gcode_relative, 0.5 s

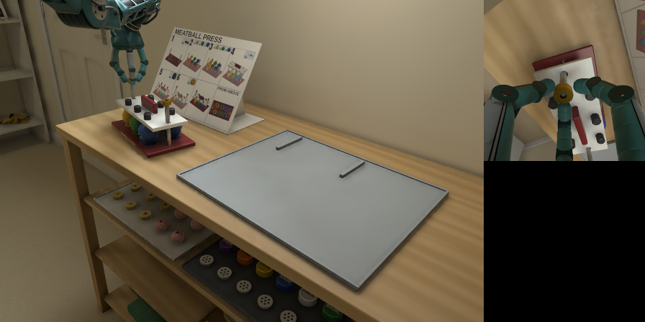R 422 404 151, 1 0 -100, 77 -64 0, 28, tips 0 -22 152, 19 11 152, -19 11 151. Base. Camera 149 -738 468, 46 76 -47, 87 -50 3

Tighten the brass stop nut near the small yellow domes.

G91 G1 X0.0 Y-0.1 Z-0.3 A0.0 B0.2 C13.5 S7.6
M100 (thumb) 0.0 3.9 0.7
M100 (index) -3.3 -1.2 1.1
M100 (middle) 5.6 -3.4 0.1
